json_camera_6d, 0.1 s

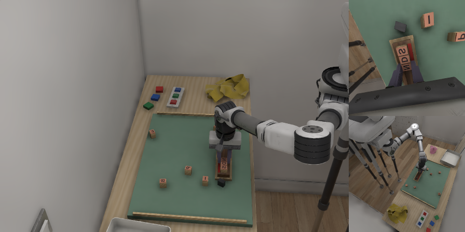R 184 162 1507, 4 78 62, -99 -3 11, 23. Base. Camera 1980, -4 -78 -62
{"arm": {"position": [0.184, 0.162, 1.507], "rotation": [-0.107, 0.622, -0.775, -0.993, -0.034, 0.109], "gripper": 0.023}, "base": [0.000, 0.000, 0.000]}

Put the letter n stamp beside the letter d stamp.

{"arm": {"position": [0.184, 0.162, 1.506], "rotation": [-0.106, 0.622, -0.776, -0.994, -0.035, 0.108], "gripper": 0.035}, "base": [0.000, 0.000, 0.000]}
